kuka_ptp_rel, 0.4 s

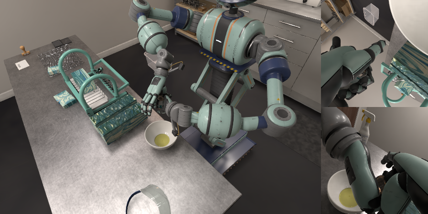R joints 115 20 -113 110 -125 48 -83, 552 65 152, 11 26 -96, 94 29 19, 96, tips 15 -37 105, 21 129 107, 4 130 108, -12 131 105. L joints 77 43 -80 94 -36 43 4, 587 15 162, 58 -81 -6, 76 52 39, 0, tips 70 -93 80, 22 -34 68, 6 -32 67, -11 -29 61. Torso joints 399. Camera 868 562 775, -37 -58 -73, -79 60 -7

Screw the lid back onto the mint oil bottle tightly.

R: PTP_REL {A1 -1.37, A2 -1.40, A3 1.40, A4 -0.20, A5 -0.21, A6 5.69, A7 8.93}
